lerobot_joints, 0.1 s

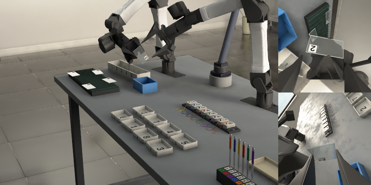R joints -4 8 115 75 24 106, 345 -145 177, -7 92 -38, 82 -17 -55, 39. L joints 69 6 106 11 104 -68, 310 -121 195, 52 -67 -52, 49 -26 83, 75. Camera 1437 1391 660, -54 -77 -33, -81 59 -3
{"right_j1.pos": -3.7, "right_j2.pos": 8.5, "right_j3.pos": 115.3, "right_j4.pos": 75.1, "right_j5.pos": 23.9, "right_j6.pos": 106.2, "right_grip.pos": 52, "left_j1.pos": 68.8, "left_j2.pos": 6.2, "left_j3.pos": 105.5, "left_j4.pos": 10.8, "left_j5.pos": 104.1, "left_j6.pos": -68.2, "left_grip.pos": 100}

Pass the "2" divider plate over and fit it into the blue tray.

{"right_j1.pos": -3.7, "right_j2.pos": 8.5, "right_j3.pos": 115.3, "right_j4.pos": 75.1, "right_j5.pos": 23.9, "right_j6.pos": 106.2, "right_grip.pos": 51, "left_j1.pos": 68.7, "left_j2.pos": 6.9, "left_j3.pos": 106.0, "left_j4.pos": 9.2, "left_j5.pos": 103.6, "left_j6.pos": -68.2, "left_grip.pos": 100}
